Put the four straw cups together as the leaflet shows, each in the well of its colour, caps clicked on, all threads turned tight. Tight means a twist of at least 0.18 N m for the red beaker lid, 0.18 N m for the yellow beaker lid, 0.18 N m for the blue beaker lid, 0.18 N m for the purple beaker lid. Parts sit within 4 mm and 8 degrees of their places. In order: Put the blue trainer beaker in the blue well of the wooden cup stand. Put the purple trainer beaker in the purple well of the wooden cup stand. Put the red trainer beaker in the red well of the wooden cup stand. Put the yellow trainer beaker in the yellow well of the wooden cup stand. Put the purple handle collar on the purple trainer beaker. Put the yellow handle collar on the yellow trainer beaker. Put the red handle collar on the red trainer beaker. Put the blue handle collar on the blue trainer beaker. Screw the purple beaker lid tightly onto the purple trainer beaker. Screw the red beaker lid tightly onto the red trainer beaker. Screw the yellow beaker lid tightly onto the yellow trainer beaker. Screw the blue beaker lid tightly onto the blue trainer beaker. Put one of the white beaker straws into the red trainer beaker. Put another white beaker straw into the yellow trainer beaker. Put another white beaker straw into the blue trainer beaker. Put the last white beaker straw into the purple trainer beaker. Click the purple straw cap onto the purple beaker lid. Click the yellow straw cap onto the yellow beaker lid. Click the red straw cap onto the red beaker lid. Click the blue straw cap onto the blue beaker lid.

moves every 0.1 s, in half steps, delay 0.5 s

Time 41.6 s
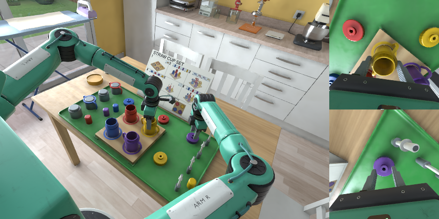C542 R555669394500600500517500401040e563598302 L499659400501600500486500401067e411576416

L498494499
L498472499
L496446502
L487422513
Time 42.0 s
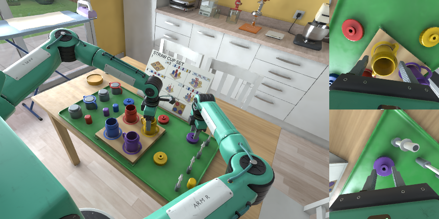C542 R555669394500600500517500401040e563598302 L499660400500600500486500401082e412576416

L476414529e466464501
L458432556e450472507
L442458576500502500500e437490515
L435482586e433504518
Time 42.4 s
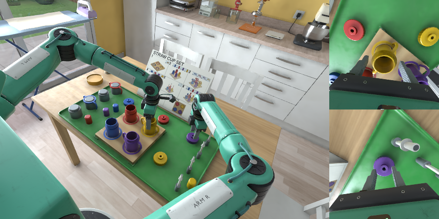C542 R555669394500600500517500401040e563598302 L499654400500600500486500401082e410574416

L434494588
L434502588
L431506589e443518513
L433510585e448516509
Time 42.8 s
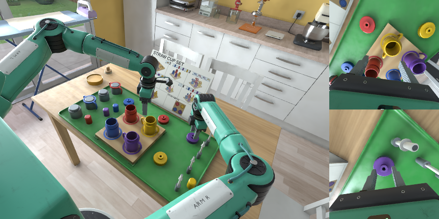C542 R555669394500600500517500401040e563598302 L489639414500600500485500401082e399568418

L435514586e454520508
L435520586e459524507
L435522586502502501500e465524505
L436522585e468526505
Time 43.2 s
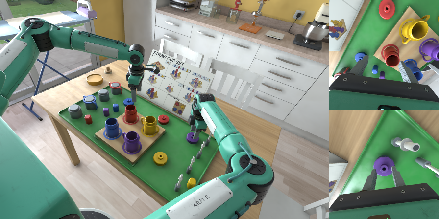C542 R555669394500600500517500401040e563598302 L476640432500600499485499401082e384571421

L436526585e475526505
R499498497 L437532583e481528504
L439534580e488528504
L444538573503500499500e494530506
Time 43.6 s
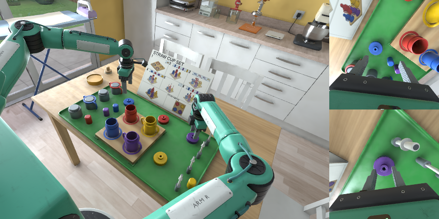C542 R555669394500600500517500401040e563598302 L459645454500600499484499401082e373575423

L452540564e499530504
L464538546
L478534529
L491518511
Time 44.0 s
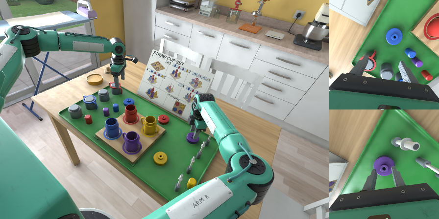C542 R555669394500600500517500401040e563598302 L445653472500600499484499401082e367581424

L497504501
hold
L499496497500500500500
hold
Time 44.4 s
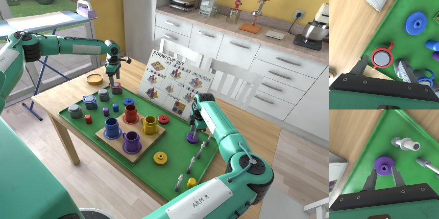C542 R555669394500600500517500401040e563598302 L438661482500600500484500401082e366587424

L502500497
L503514495
L503528495
L502524497
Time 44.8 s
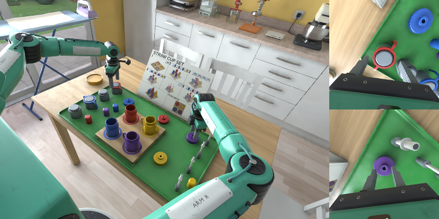C542 R555668394500600500517500401040e563598302 L438661482500600500484500401082e366587424

L499512497
hold
hold
L501498498500500500470
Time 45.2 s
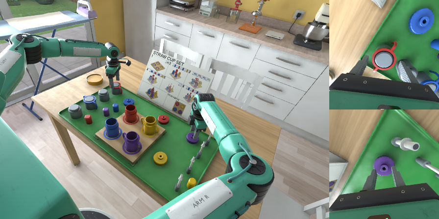C542 R555669394500600500517500401040e563598302 L439665481500600500484500401082e367589425

L501498498
hold
hold
L499492497
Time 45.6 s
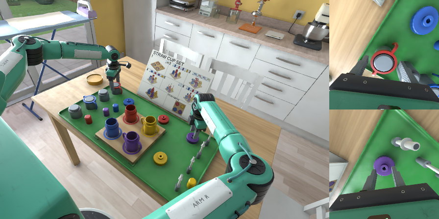C542 R555669394500600500517500401040e563598302 L439667481500600500484500401082e367590425

L499470497
L501444496e502474497
L504418486e501464496
L511402473e497460493
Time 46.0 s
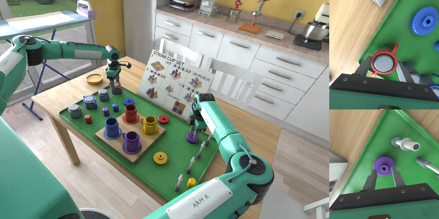C542 R555669394500600500517500401040e563598302 L439667482500600500484500401067e367590425

L523408451e500458493
L537422431e501462491
L544440416e507468493
L546452410e512470493
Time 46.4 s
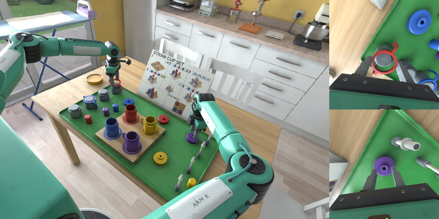C542 R555669394500600500517500401040e563598302 L439653480500600500484500401067e366585424

L547460404
L548468402
L551478402
L552482400e536480497
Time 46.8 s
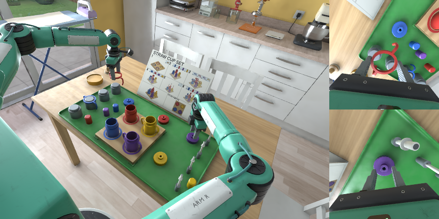C542 R555669394500600500517500401040e563598302 L446639467500600500484500401067e364575422

L551490399e541478496
L551500399e545484497
L549518405e549496499
L543536418e549506502
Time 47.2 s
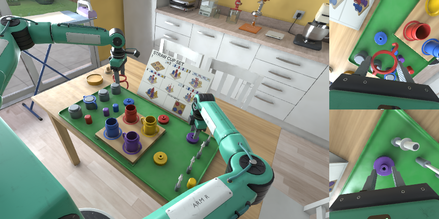C542 R555669394500600500517500401040e563598302 L457632446500600500484500401067e368571421

L524562449e537522506
L508578481e522536510
L498574499e512536511
L497552501
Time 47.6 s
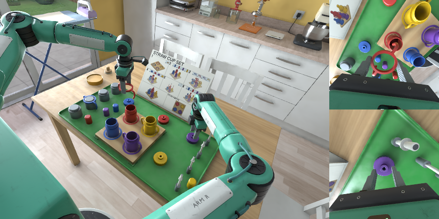C542 R555669394500600500517500401040e563598302 L469633425500600501484501401067e376566420

L497526498
hold
hold
hold
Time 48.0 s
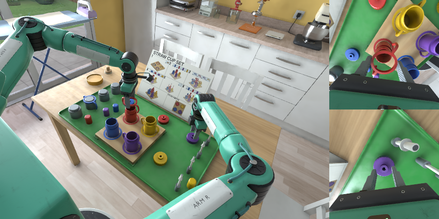C542 R555669394500600500517500401040e563598302 L472648419500600500484500401067e382572422

hold
hold
L498498499
hold
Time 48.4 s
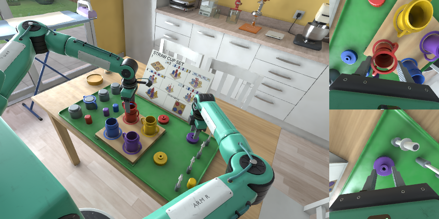C542 R555669394500600500517500401040e563598302 L472652419500600500484500401067e382574422

hold
L497504501498500484500
L496510502496500471500
L497506501496500478500
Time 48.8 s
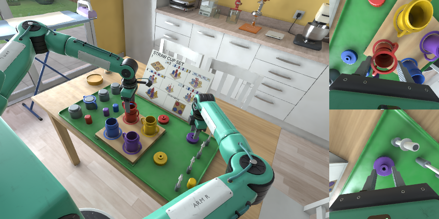C542 R555669394500600500517500401040e563598302 L472652419500600500484500401067e382574422

L501500498
L511498495
L513504494501500503500
L504524498503500517500
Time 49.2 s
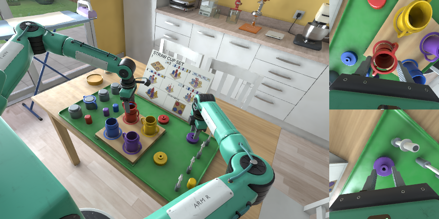C542 R555669394500600500517500401040e563598302 L471654419513599498484500401067e375577423

L493540500506500528500e562500498
L494528498504500519500e545498497
L497508498
hold
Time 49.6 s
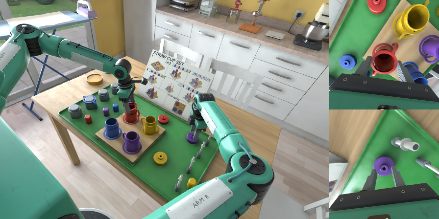C542 R555669394500600500517500401040e563598302 L474654419514599498484500401067e375578423

hold
L498500499499500502515
hold
hold
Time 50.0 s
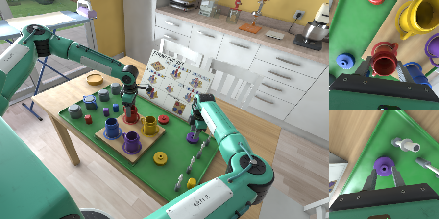C542 R555669394500600500517500401040e563598302 L473659419501600500484500401067e383577423

L498498499
L498494499
L498474499
L496450499
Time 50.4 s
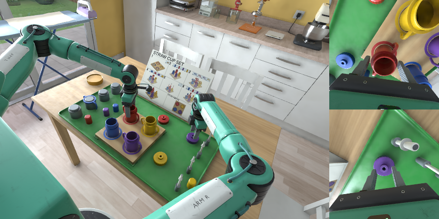C542 R555669394500600500517500401040e563598302 L473660419500600499484499401082e383577423

L482430505500502500500
L463420512e460466492
L438436521
L418456529
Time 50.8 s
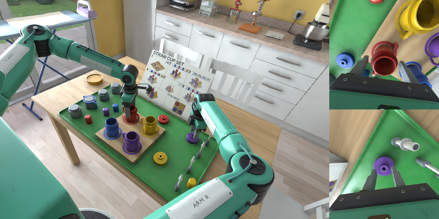C542 R555669394500600500517500401040e563598302 L472658419500600500484500401082e383576423

L409478535500502500500
L408490537e415510491
L407502534e417514488
L406510533e419520484
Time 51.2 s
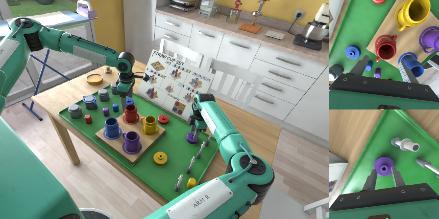C542 R555669394500600500517500401040e563598302 L465643422500600500483500401082e373570421

L408520533502502501500
L411526532
L414534531
L417542531e441532480
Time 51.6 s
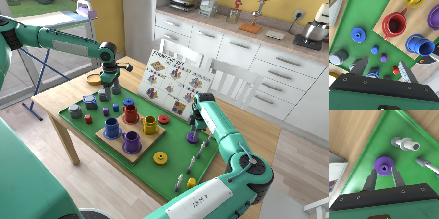C542 R555669394500600500517500401040e563598302 L444640430501600500482500402082e352573419

L430550525e456526483
L443554520
L465550513500502500500
L484540506
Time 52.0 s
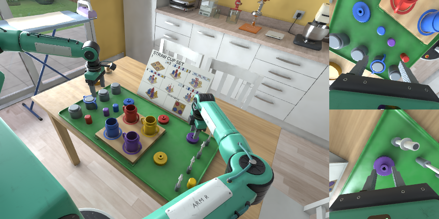C542 R555668394500600500517500401040e563598302 L422648438501600500481500402082e334580414

L496522499
hold
hold
hold
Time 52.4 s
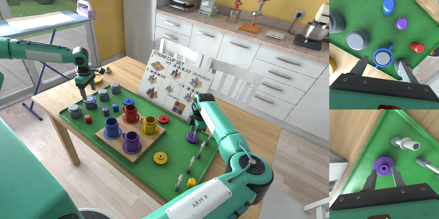C542 R555669394500600500517500401040e563598302 L411658442500600500480500402082e325586410

hold
hold
L502498497
hold
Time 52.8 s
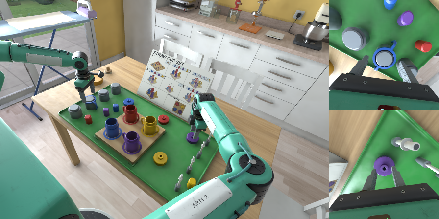C542 R555669394500600500517500401040e563598302 L411661443500600500480500402082e325587411

hold
hold
L501514496
L501528496
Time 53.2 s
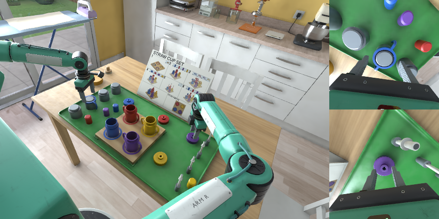C542 R555669394500600500517500401040e562598302 L411661443500600500480500402082e325587411

L501524496
L501512496
hold
hold
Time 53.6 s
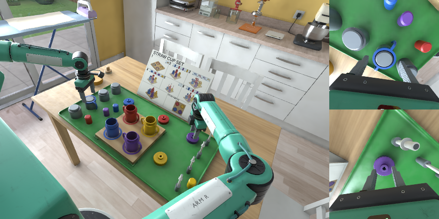C542 R555668394500600500517500401040e562598302 L411664442500600500480500402082e325587411

L501498498502500501470
hold
L499498497500500500500
hold
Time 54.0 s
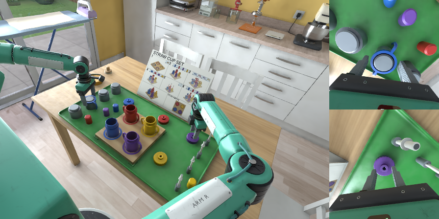C542 R555669394500600500517500401040e562598302 L411667442500600500480500402082e326588411

L499492497
L501472498
L502446497e501482498
L505422489e502472497
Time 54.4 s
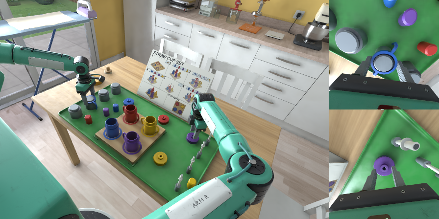C542 R555669394500600500517500401040e562598302 L411667442500600500480500402067e326588411

L513406480
L529410464
L543422447
L554438433
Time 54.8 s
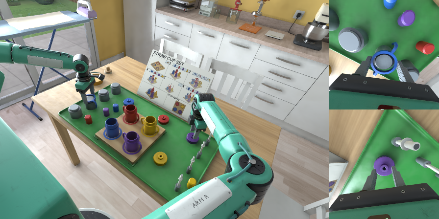C542 R555668394500600500517500401040e562598302 L411659442500600500480500402067e325587411

L559450426e549462516
L562460421e554460517
L565468421e561462517
L566476419e568464517
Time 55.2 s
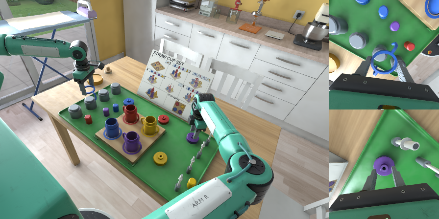C542 R555669394500600500517500401040e563598302 L419641433500600500480500402067e327581411

L566482419e575468517
L567490417e581470516
L567500417e586470512
L561520423e586482512
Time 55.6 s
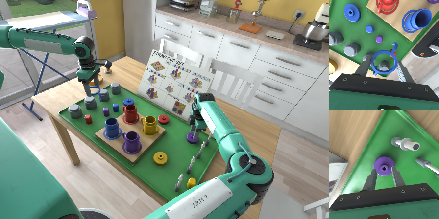C542 R555669394500600500517500401040e562598302 L431633418500600501480501402067e338572414

L552540434e580498513
L531564461e559516513
L511578488498500499500e532532514
L498570499
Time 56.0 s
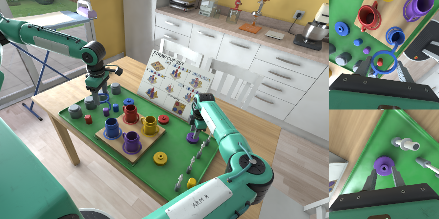C542 R555669394500600500517500401040e562598302 L446631401500600501480501402067e356564417

L496552499
L498526499
hold
hold
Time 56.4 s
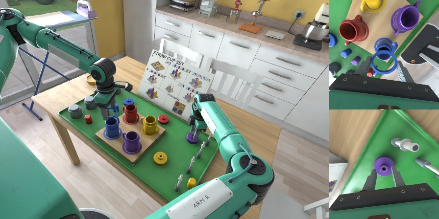C542 R555669394500600500517500401040e562598302 L454647392500600500480500402067e368567420

hold
hold
hold
L498498499
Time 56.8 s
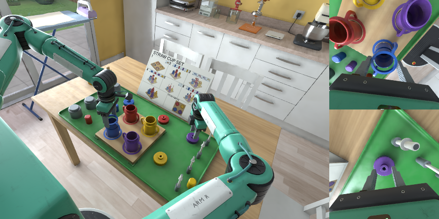C542 R555669394500600500517500401040e563598302 L454652392500600500480500402067e369570421

hold
L498500499
hold
hold
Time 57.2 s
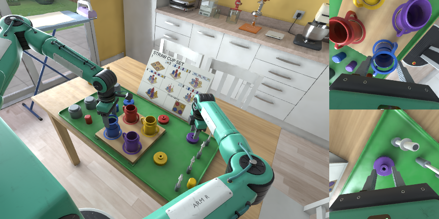C542 R555669394500600500517500401040e563598302 L454652392500600500480500402067e369570421

hold
R499512497 L504504498503500517500
R501524498 L509510497507500529500
R503522499 L509508497504500522500
